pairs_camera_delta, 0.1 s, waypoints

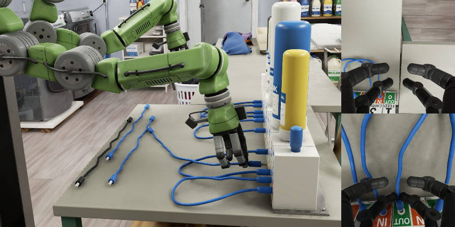R 158 118 1038, 30 93 21, 25 -29 92, 26, tips 18 -21 130, 18 21 130, -18 9 144, -18 -9 144. L 59 -161 1627, 33 92 23, 17 -30 94, 26, tips 18 21 131, 18 -21 130, -18 -16 146, -18 16 146. Base. Camera 463, -4 -95 -29

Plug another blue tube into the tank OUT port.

R: position x=+7 y=+2 z=-1 rotation rx=+0.0 ry=-0.9 rz=-0.6 grip=-1 thumb thumb_x=+0 thumb_y=+1 thumb_z=+0 index index_x=+0 index_y=+0 index_z=+1 middle middle_x=+0 middle_y=-18 middle_z=-10 ring ring_x=+0 ring_y=+16 ring_z=-8 | L: position x=+0 y=+0 z=+0 rotation rx=-0.2 ry=+0.3 rz=+0.2 grip=+1 thumb thumb_x=+0 thumb_y=+0 thumb_z=+0 index index_x=+0 index_y=+0 index_z=+0 middle middle_x=+0 middle_y=+0 middle_z=+0 ring ring_x=+0 ring_y=+0 ring_z=+0 | base forward=+0 left=+0 turn_left=+0.0
